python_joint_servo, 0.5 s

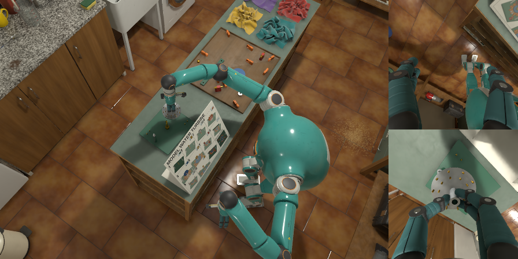R joints 129 56 -77 57 -79 107 115, 627 -235 186, -1 0 -100, -10 100 0, 6, tips 0 -13 145, 12 11 146, -12 10 146. L joints 117 100 -61 121 -63 104 -37, 387 311 170, -1 0 -100, 0 -100 0, 126, tips 0 75 145, 12 -74 147, -12 -74 147. Torso joints 380. Base. Camera 557 521 1520, -3 -42 -91, -100 3 2
right.servo_j([2.251, 0.982, -1.340, 0.987, -1.375, 1.862, 2.006])
right.gripper.move(0.006)
right.move_thumb(0.000, -0.013, 0.145)
right.move_index(0.012, 0.011, 0.146)
right.move_middle(-0.012, 0.010, 0.146)
left.servo_j([2.047, 1.742, -1.061, 2.105, -1.092, 1.819, -0.642])
left.gripper.move(0.126)
left.move_thumb(0.000, 0.075, 0.145)
left.move_index(0.012, -0.074, 0.147)
left.move_middle(-0.012, -0.074, 0.147)
torso.move(0.380)
base.move(0.000, 0.000, 0.000)

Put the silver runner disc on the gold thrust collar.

right.servo_j([2.240, 0.794, -1.359, 0.771, -1.410, 1.818, 1.978])
right.gripper.move(0.000)
right.move_thumb(0.000, 0.006, 0.135)
right.move_index(0.012, -0.006, 0.139)
right.move_middle(-0.012, -0.005, 0.138)
left.servo_j([2.047, 1.743, -1.061, 2.106, -1.091, 1.818, -0.643])
